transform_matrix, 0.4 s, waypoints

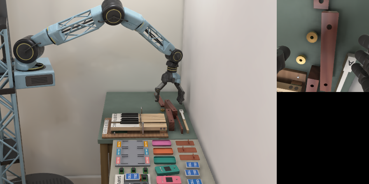R 846 -109 82, -8 1 -100, 98 -17 -8, 119, tips 0 -72 176, 30 70 178, 0 71 178, -30 70 178. Camera 5 -2009 833, 30 90 -32, 95 -32 0
matrix: 0.172 0.982 -0.081 0.846 0.985 -0.172 0.014 -0.109 0.000 -0.082 -0.997 0.082; gripper: 0.119; thumb: 0.000 -0.072 0.176; index: 0.030 0.070 0.178; middle: 0.000 0.071 0.178; ring: -0.030 0.070 0.178

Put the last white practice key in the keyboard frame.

matrix: 0.132 0.988 -0.085 0.851 0.991 -0.131 0.012 -0.102 0.000 -0.086 -0.996 0.067; gripper: 0.120; thumb: 0.000 -0.072 0.177; index: 0.030 0.071 0.178; middle: 0.000 0.070 0.178; ring: -0.030 0.069 0.178
